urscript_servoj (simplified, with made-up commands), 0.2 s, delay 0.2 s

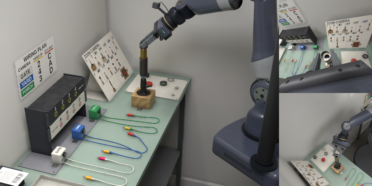R joints -8 20 91 48 42 108, 562 179 280, 47 57 -68, 77 -64 0, 33. Torso joints 406. Camera -671 1115 912, 70 -52 -49, -60 -80 0
servoj([-0.1310, 0.3458, 1.5807, 0.8456, 0.7320, 1.8909])
rq_move(178)
set_torso([0.406])

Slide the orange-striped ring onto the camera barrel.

servoj([-0.1296, 0.3543, 1.5924, 0.8638, 0.7193, 1.8661])
rq_move(189)
